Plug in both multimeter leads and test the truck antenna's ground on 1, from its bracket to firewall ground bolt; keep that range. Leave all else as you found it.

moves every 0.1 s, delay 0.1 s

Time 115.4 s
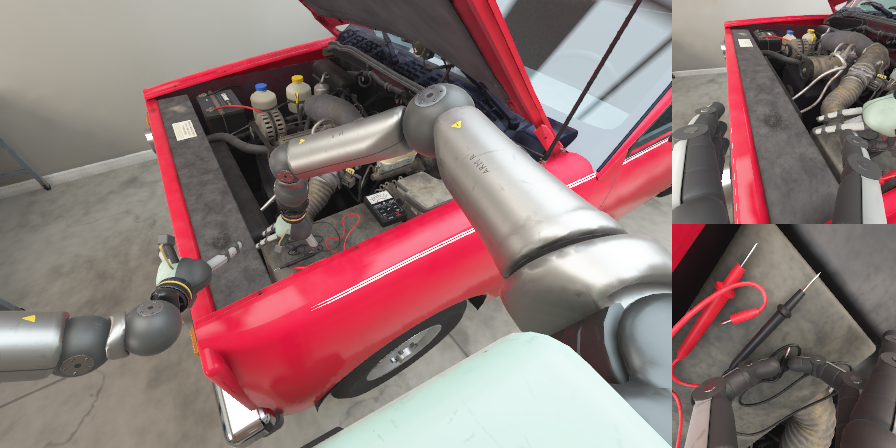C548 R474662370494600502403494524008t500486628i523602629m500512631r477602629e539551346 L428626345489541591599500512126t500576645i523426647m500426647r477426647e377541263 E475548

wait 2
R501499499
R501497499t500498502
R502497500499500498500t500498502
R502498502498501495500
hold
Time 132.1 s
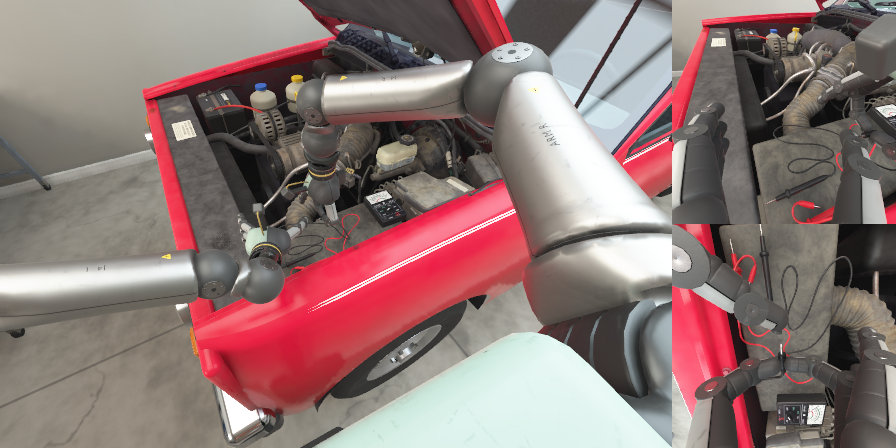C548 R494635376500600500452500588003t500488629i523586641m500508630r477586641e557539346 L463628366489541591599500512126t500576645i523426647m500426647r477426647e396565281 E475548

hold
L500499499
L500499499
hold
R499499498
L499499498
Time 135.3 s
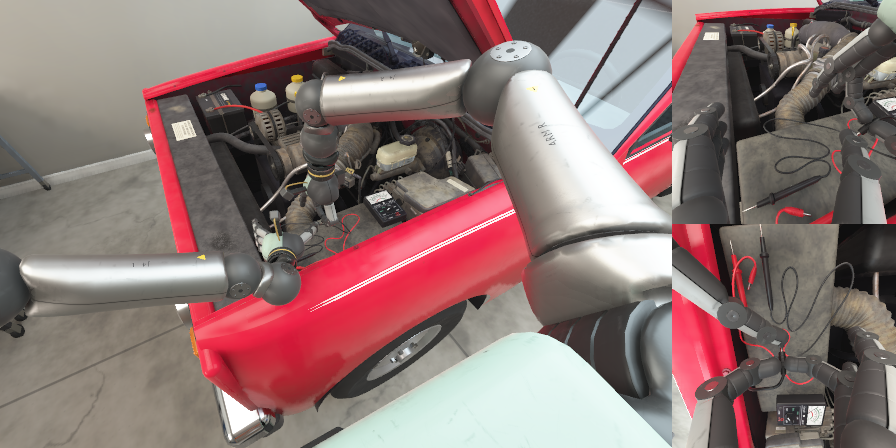C548 R493635376500600500452500588002t500488629i523578645m500508631r477578645e556538346 L468636369489541591599500512126t500576645i523426647m500426647r477426647e403564286 E475548

L489498493
L492499494
L495499496
hold
hold
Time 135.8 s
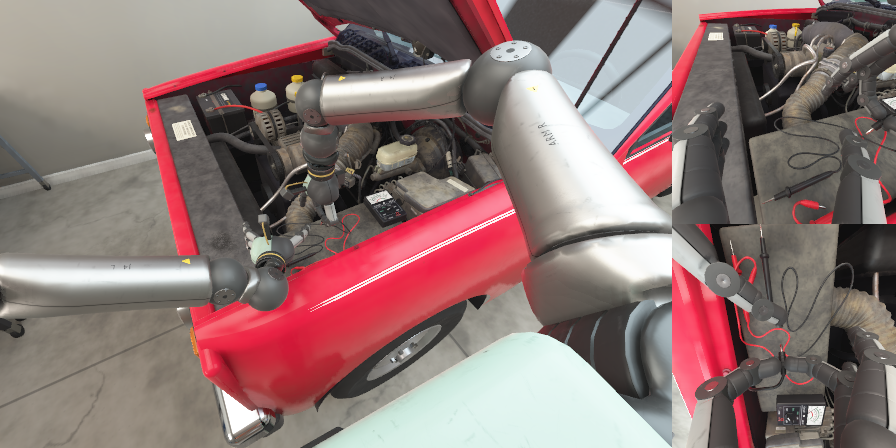C548 R493635376500600500452500588002t500488629i523578645m500508631r477578645e557538346 L463636366489541591599500512126t500576645i523426647m500426647r477426647e401562285 E475548

R508500502t500505497m500493496 L492496494499500500500
R517500506501500499500m500492496 L483493488
R524500508501500498500 L477490484498499499500e476493485
R528500510501500497500t500506497 L473488482497499499500e471495479
R533500513502500497500m500492495 L468487479497499500500e468493475
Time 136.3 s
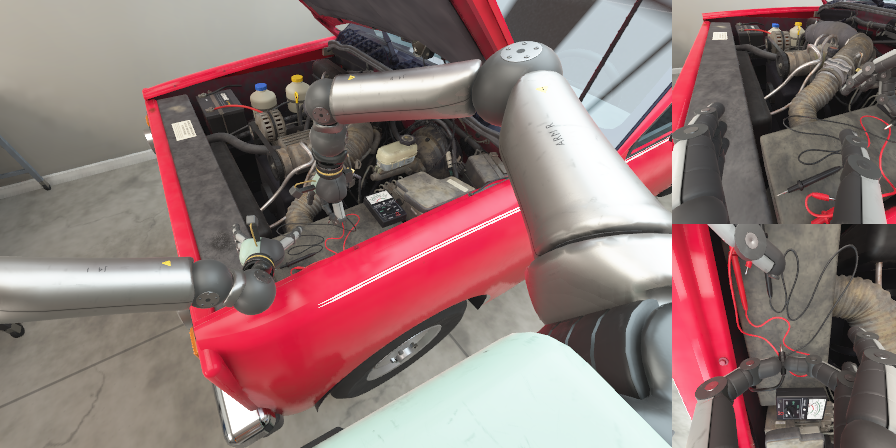C548 R501635380502600501452500588002t500488629i523578645m500508631r477578645e562538345 L456633362489543589599500513126t500576645i523426647m500426647r477426647e391559278 E475548

R537500516502500497500 L464486477497499500500e468489471
R538501516502500497500 L463486476497499499500e467488467
R536501515502500497500 L464485477497499499500e470487466
R533501513502500497500 L467487479496499500500
R530500511502500497500e508498498 L470488481497499500500
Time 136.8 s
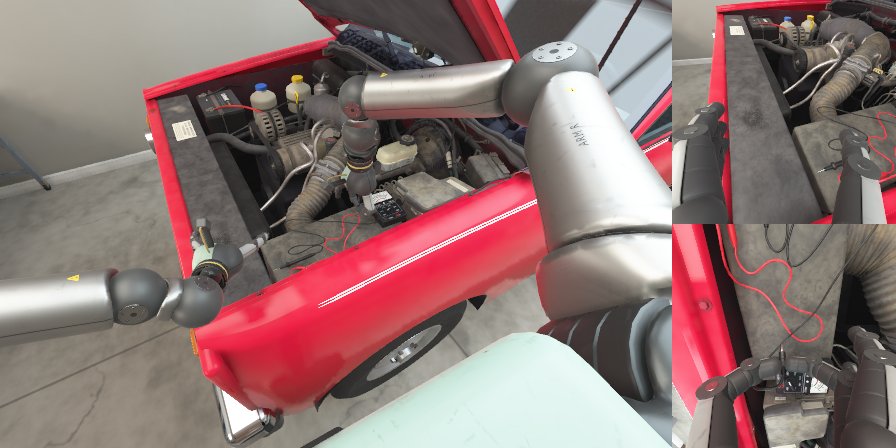C548 R519636388506600504452500588002t500488629i523578645m500508631r477578645e570538344 L439627351488548587599499514126t500576645i523426647m500426647r477426647e377553264 E475548

R525500509501500497500 L475490483498499500500
R521500508501500498500 L478491485498500500500
R516500506501500498500 L481492489498500500500
R512499504 L486494491
R507499502 L492497494499499500500
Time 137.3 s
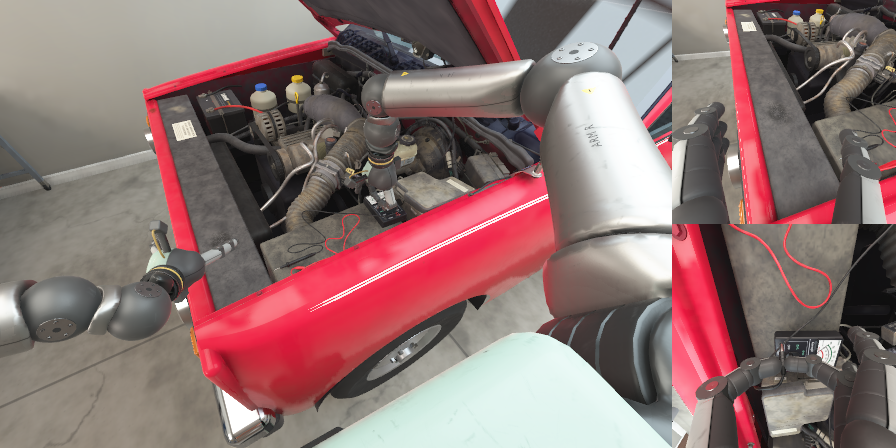C548 R533637394511599506452500587002t500488629i523578645m500508631r477578645e576538343 L425621342487552584599500515126t500576645i523426647m500426647r477426647e367548248 E475548

hold
R500500499
hold
hold
R501498498502500497500
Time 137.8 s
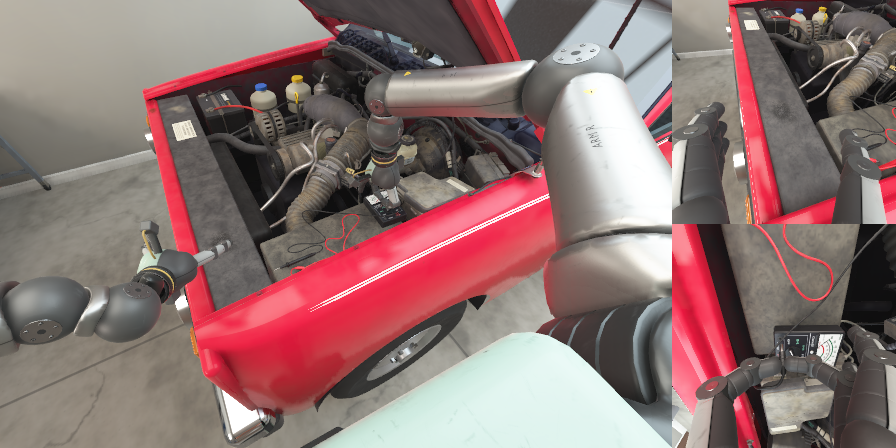C548 R534637395511599506452500588002t500488629i523578645m500508631r477578645e576538343 L423621342487553584599500516126t500576645i523426647m500426647r477426647e367548248 E475548

R502498498504501494500
R502498498505502492500
R502499499505503491500 L500499499
R502499499506503489500
R504499499507503487500
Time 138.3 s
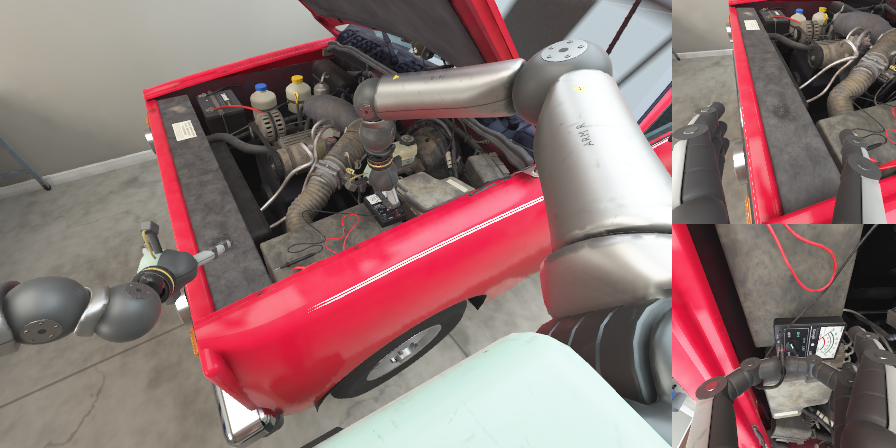C548 R536637395525596513455499589002t500488629i523578645m500508631r477578645e569537344 L423621342487553584599500516126t500576645i523426647m500426647r477426647e367548248 E475548

R504499499507503487500e471499504
R503501498506503488500e469497503
R502505498504502491500
R502511499503502495500e479504502
R502516499
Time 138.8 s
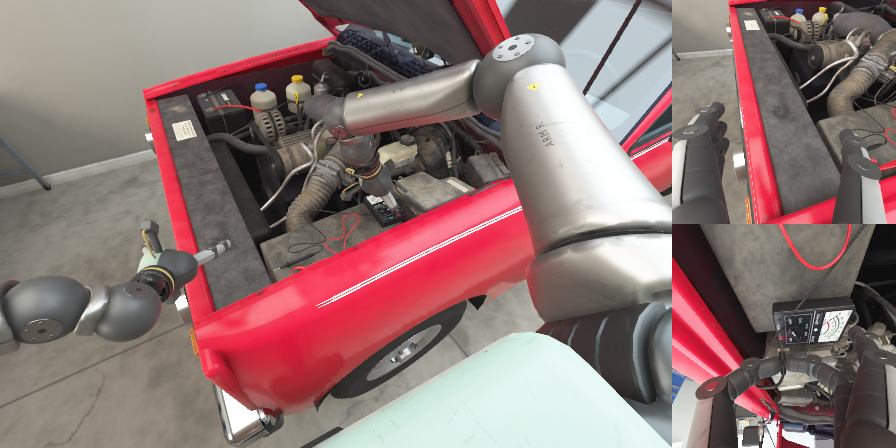C548 R538638395543588521458499591002t500488629i523578645m500508631r477578645e559537346 L424621342487553584599500516126t500576645i523426647m500426647r477426647e367548248 E475548

R501516499501500499500
R501515499
R501511499
R501505499
R500501498
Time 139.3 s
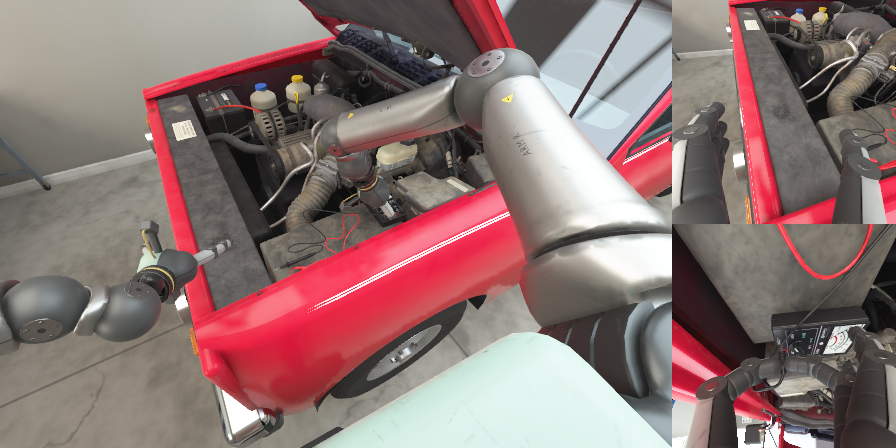C548 R538646395546586522459499591002t500488629i523578645m500508631r477578645e554541346 L424621342487553584599500516126t500576645i523426647m500426647r477426647e367548248 E475548

hold
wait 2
R501499499
R500499499
R498500498
R496500496
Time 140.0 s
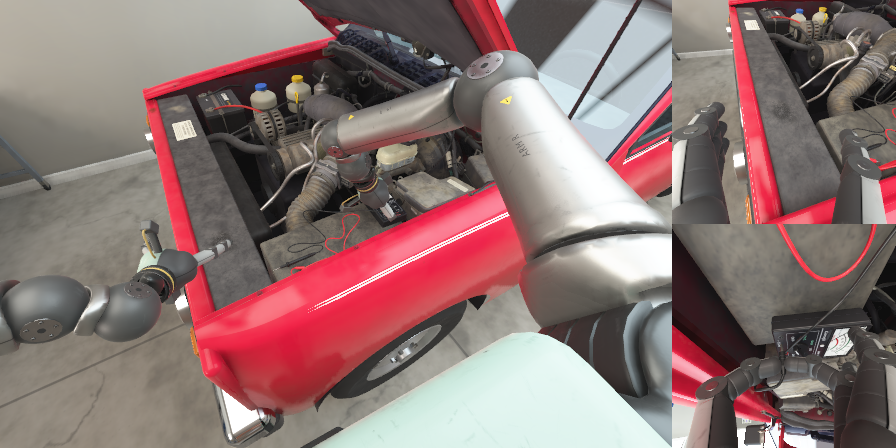C548 R538646395546586522459498591002t500488629i523578645m500508631r477578645e554541347 L424621342487553584599500516126t500576645i523426647m500426647r477426647e367548248 E475548

R495500496
R498501498
R502502499
R504503500
R505504500
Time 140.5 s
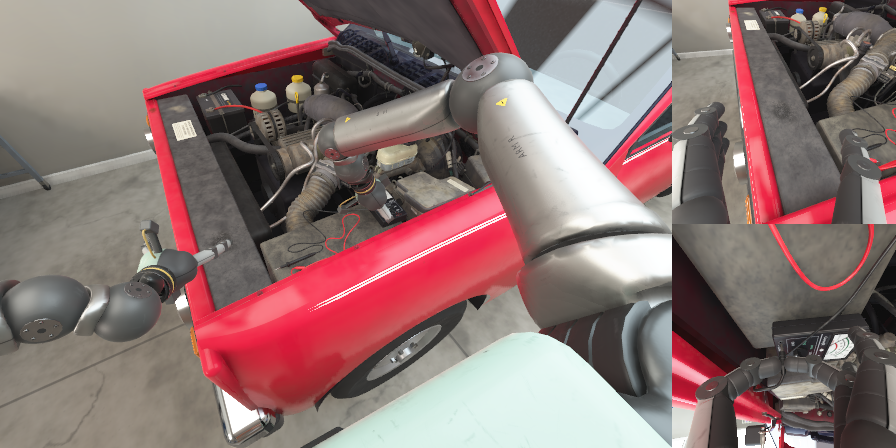C548 R537647395546586522459498591002t500488629i523578645m500508631r477578645e554542347 L424621342487553584599500516126t500576645i523426647m500426647r477426647e367548248 E475548

R505503500
R504503500
R504503500
R504503500
R505504500
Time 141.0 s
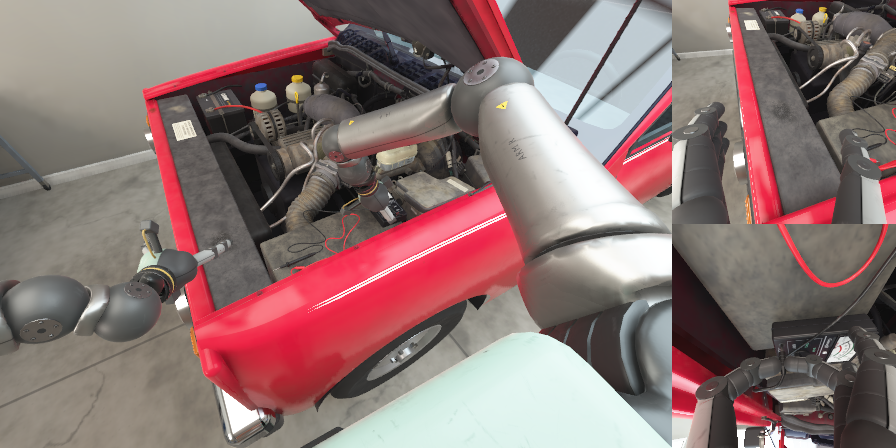C548 R539649395545586522459498591002t500488629i523579644m500508631r477578645e555543347 L424621342487553584599500516126t500576645i523426647m500426647r477426647e367548248 E475548

R500498498
R499498498
hold
hold
hold
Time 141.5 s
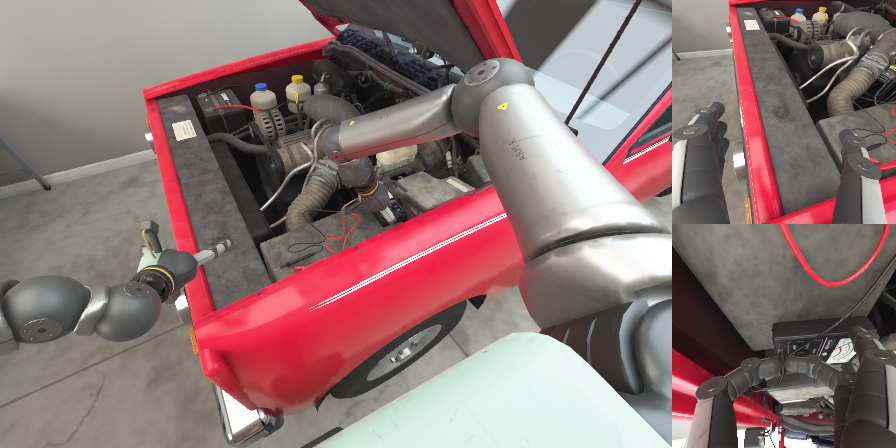C548 R539650395546586522459498591002t500488629i523578644m500508631r477578645e555543347 L423621342487553584599500516126t500576645i523426647m500426647r477426647e367548248 E475548

R500498498
R500500498t500508494i500501500m500487492r500502499
R499503498t500511492m500483489
R499505499t500512492r500501500
R499507499i500499500m500482488r500499500
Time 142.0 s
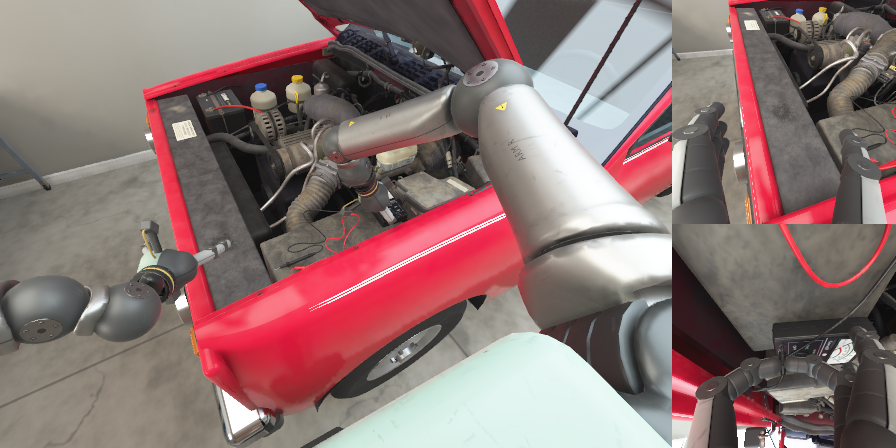C548 R538650395546586522459498591002t500488629i523579644m500508631r477579645e554544347 L424621342487553584599500516126t500576645i523426647m500426647r477426647e367548248 E475548

R499506498
Ri500499501
R501504499
R501505499
hold
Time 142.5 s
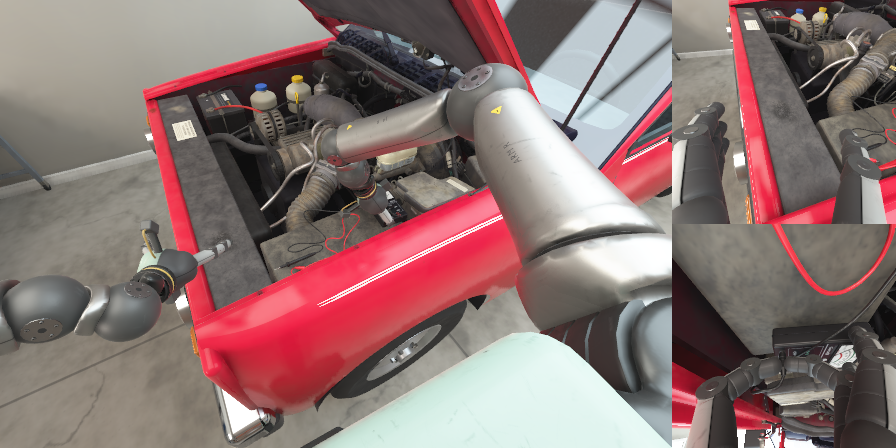C548 R538652395546586522459498591002t500488629i523579645m500508631r477578645e553545347 L423621342487553584599500516126t500576645i523426647m500426647r477426647e367548248 E475548

hold
hold
R501505499t500516488i500500499m500476481r500501500
R501507499t500518487m500473479
R501507499
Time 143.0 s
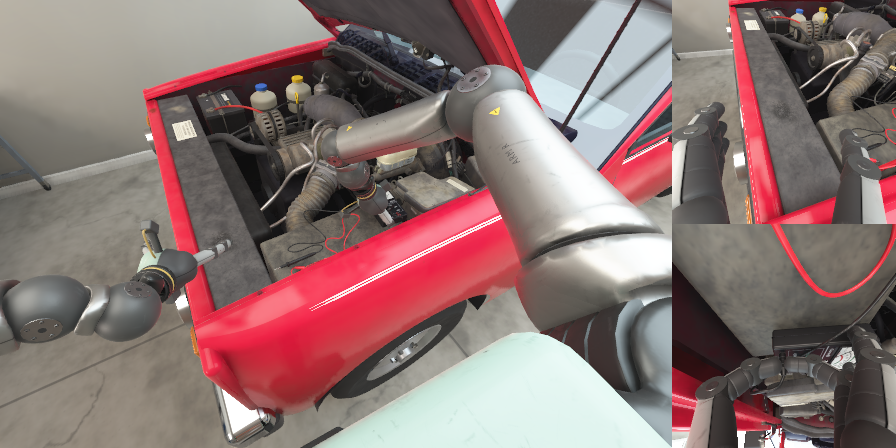C548 R538652396546586522459498591002t500488629i523578645m500508631r477579645e553546348 L423621342487553584599500516126t500576645i523426647m500426647r477426647e367548248 E475548

R501508499499500501500r500499500
hold
R501509499i500500501m500472478
R501510499
hold
hold
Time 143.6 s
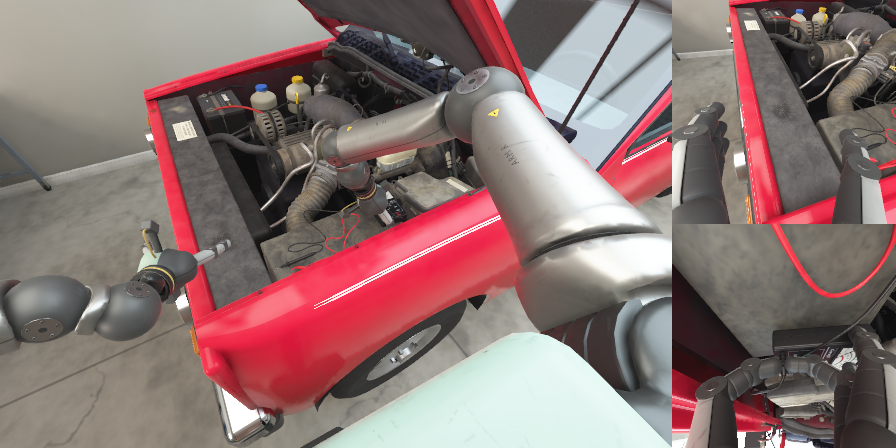C547 R538653396546586522459498591002t500489629i523578645m500508630r477578645e553546348 L423621342487553584599500516126t500576645i523426647m500426647r477426647e367548249 E475548

hold
R500503499
R500498500
R501497502
R501497503
R501498503
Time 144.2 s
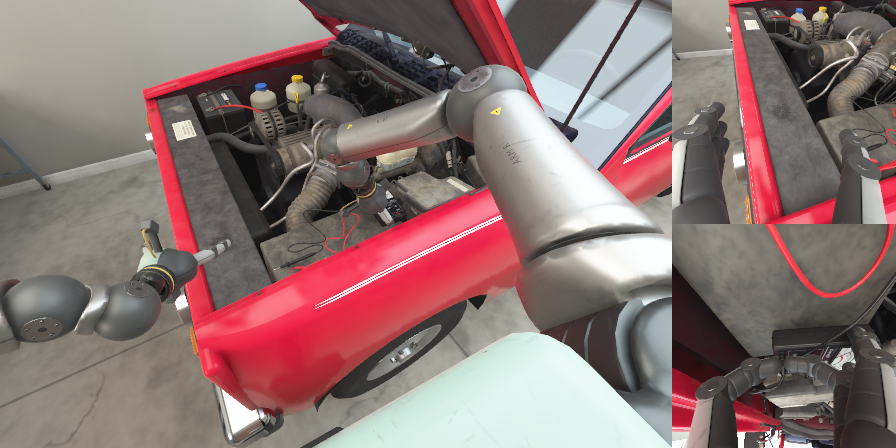C548 R538652396545587521459499591002t500488629i523578645m500508631r477578645e553545347 L423621342487553584599500516126t500576645i523426647m500426647r477426647e367548248 E475548

R501498504
R501498504
R500499504
R500500504
R500499503
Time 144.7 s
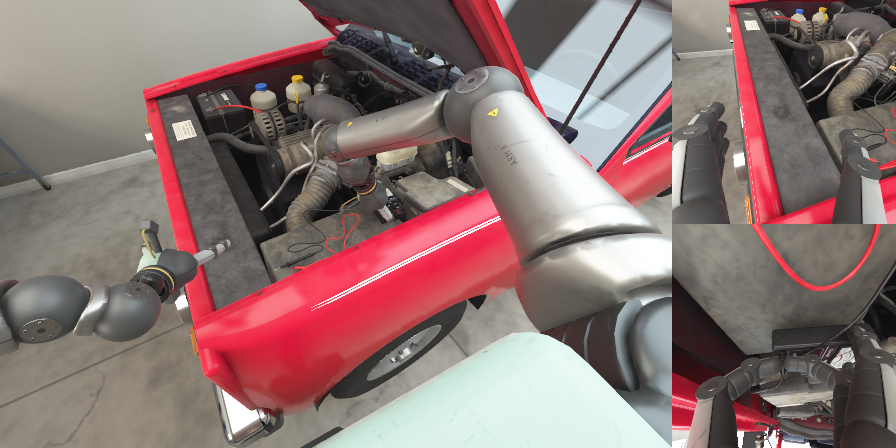C548 R538652399545587521459499591002t500488630i523578645m500507631r477578645e552546347 L423621342487553584599500516126t500576645i523426647m500426647r477426647e367548248 E475548

hold
hold
R501499498
hold
hold
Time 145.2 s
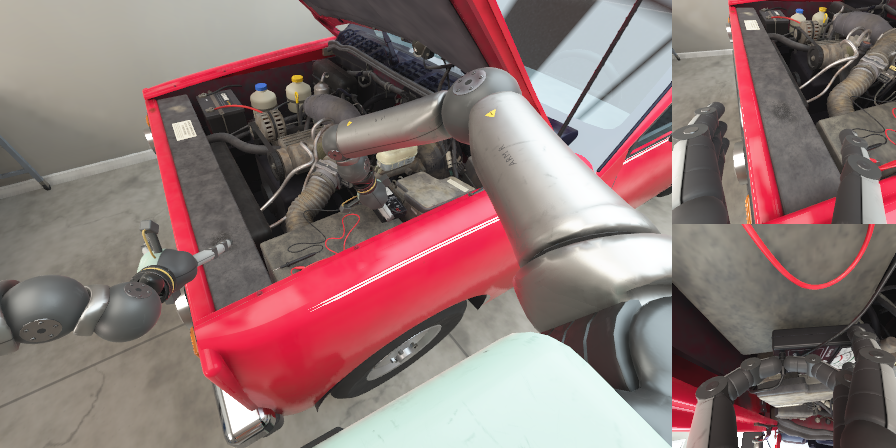C548 R538652400545587521459499591002t500488630i523578645m500507631r477578645e552546347 L424621342487553584599500516126t500576645i523426647m500426647r477426647e367548248 E475548

hold
Rt500510494m500485490
Rt500501500m500499500
Rt500499500m500501500
hold
Rt500498500m500502500
Ri500502499m500502500r500502499
Rt500495500i500504498m500506500r500505498
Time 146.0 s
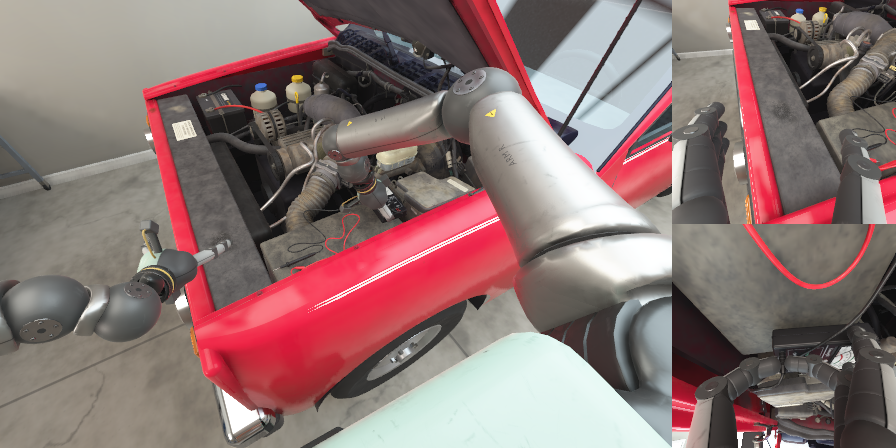C548 R538652400545587521459499591005t500487630i523578645m500509632r477578645e552546347 L424621342487553584599500516126t500576645i523426647m500426647r477426647e367548248 E475548

Rt500494499i500513492m500508499r500514493
Rt500496499i500517489m500506499r500516491
Ri500517489r500513491
Ri500512491r500512491
Ri500507494
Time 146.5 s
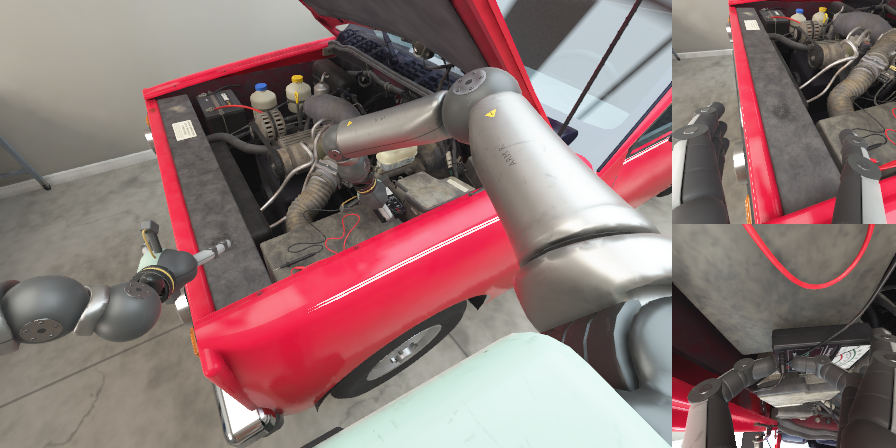C548 R538652400545587521459499591016t500482629i523599632m500516631r477596634e552546347 L424621342487553584599500516126t500576645i523426647m500426647r477426647e367548248 E475548

R498494498i500503497
R495484496r500503498
R492474495t500501500
R492468494500500501500
R485468490498500505500e502479497
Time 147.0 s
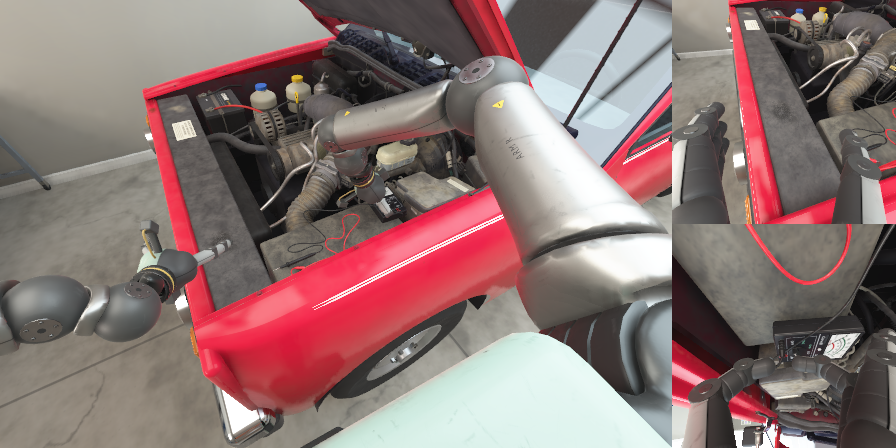C548 R535642398544587522459498591016t500482629i523599633m500516631r477603629e553540346 L424621342487553584599500516126t500576645i523426647m500426647r477426647e367548248 E475548

R471475484495500510500e498477496
R461480479494500514500m500498499e499480496
R456482477493500515500t500503498i500502498m500494497r500498501e501487497
R457489476493501514500t500501499i500504497m500498499r500500499e500496499
R458499475495503513500t500501500i500503498m500501501r500501499
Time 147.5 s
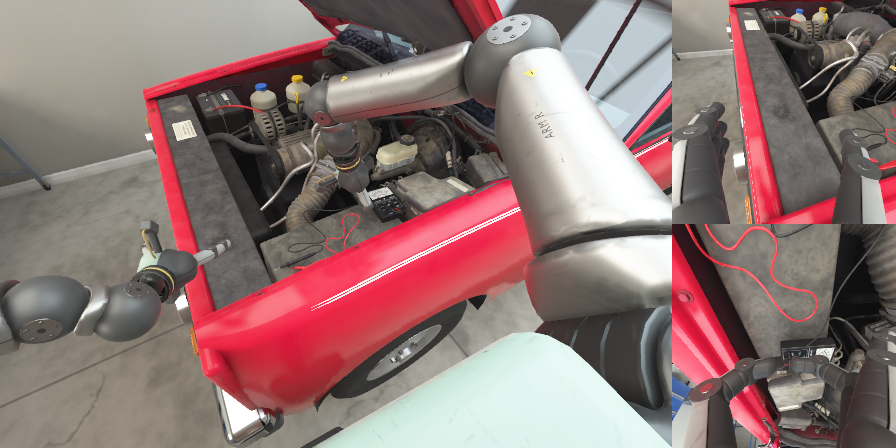C548 R514632388523597512460498592011t500484628i523599633m500513629r477601631e555531345 L424621342487553584599500516126t500576645i523426647m500426647r477426647e367548248 E475548

R460509474496505511500i500504496
R462518473496506509500
R466521474497506508500t500500501i500503497
R469520475498506507500e489514502
R473517478498505506500
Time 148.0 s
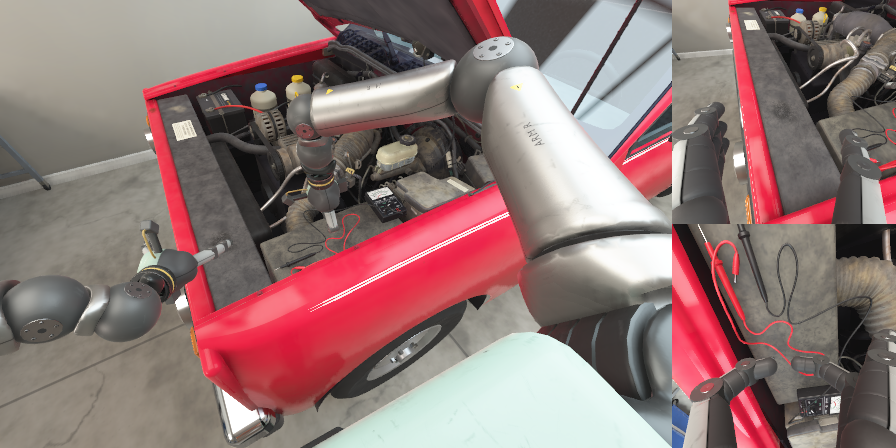C548 R493641374507600504470498595014t500484629i523600632m500515630r477603629e551538346 L424621342487553584599500516126t500576645i523426647m500426647r477426647e367548248 E475548

R477514481498504506500
R481512484498504505500
R485509487499503504500
R490506491499502503500
R496502496
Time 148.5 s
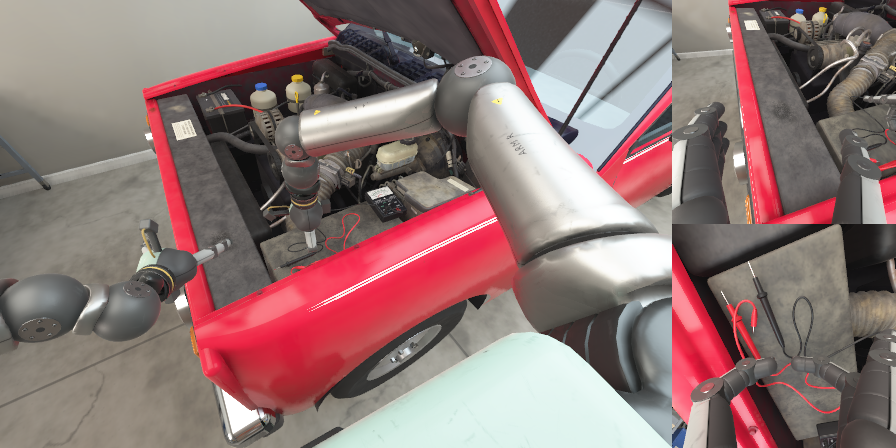C548 R483647367500600501476499597014t500484629i523600631m500515630r477603629e548543347 L424621342487553584599500516126t500576645i523426647m500426647r477426647e367547248 E475548

hold
hold
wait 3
R502499500
hold
hold
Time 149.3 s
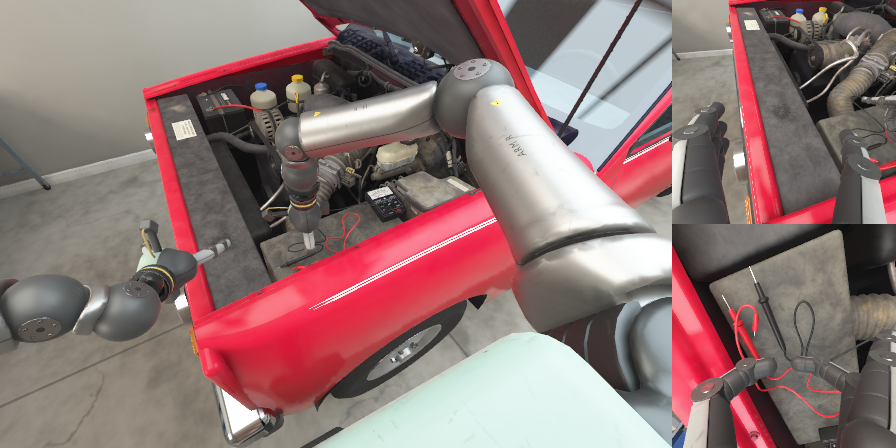C548 R483647367499600501477499597014t500484629i523600631m500515630r477603629e549543347 L424621342487553584599500516126t500576645i523426647m500426647r477426647e367547248 E475548

hold
R501506498
R502512497501500500500
R502517497
R501518497
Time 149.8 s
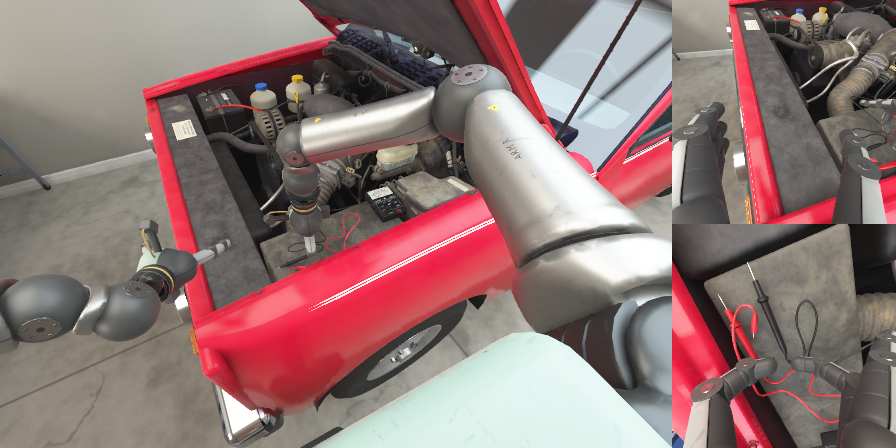C548 R484652366499600502477498597014t500484629i523600631m500515630r477603629e548546347 L424621342487553584599500516126t500576645i523426647m500426647r477426647e367547248 E475548

R501517497e493508500
R501514498
R501512499
R501510499
R501505499
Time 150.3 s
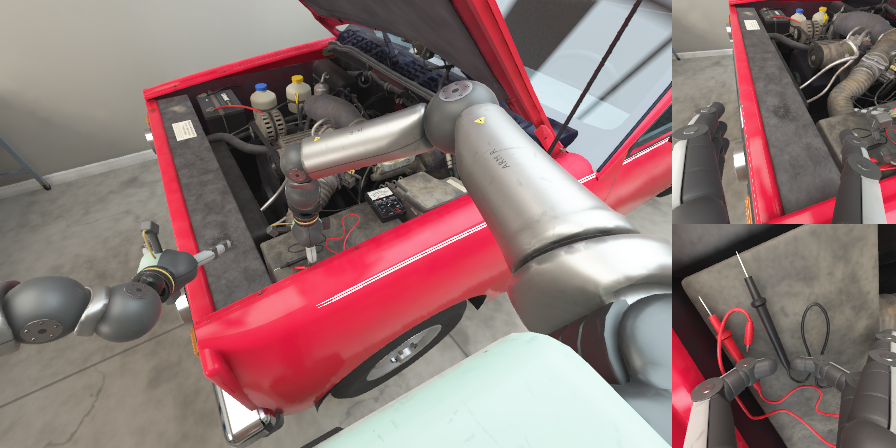C548 R484660366500600502477498597013t500484629i523600631m500515630r477603629e546551347 L424621342487553584599500516126t500576645i523426647m500426647r477426647e368548248 E475548

R501502498501499500500t500499500
hold
hold
hold
R502501497
R502504498
